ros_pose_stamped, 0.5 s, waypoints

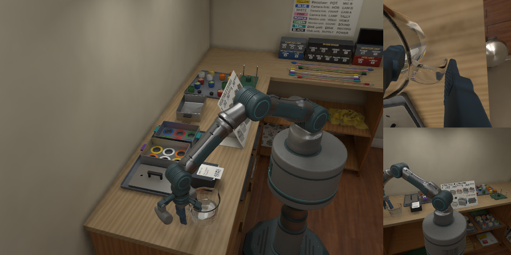R 455 533 78, -2 -4 -100, 49 87 -5, 66. Base. Camera 134 1301 1116, 27 -77 -58, -95 -31 -3
pose: {position: {x: 0.4548, y: 0.5326, z: 0.0777}, orientation: {x: -0.254, y: -0.967, z: 0.024, w: 0.005}}
gripper: {position: 0.0660}
base: {forward: 0.0000, left: 0.0000, turn_left: 0.000}

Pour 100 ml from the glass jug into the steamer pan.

pose: {position: {x: 0.4543, y: 0.5317, z: 0.0733}, orientation: {x: -0.254, y: -0.967, z: 0.024, w: 0.005}}
gripper: {position: 0.0260}
base: {forward: 0.0001, left: 0.0002, turn_left: 0.000}
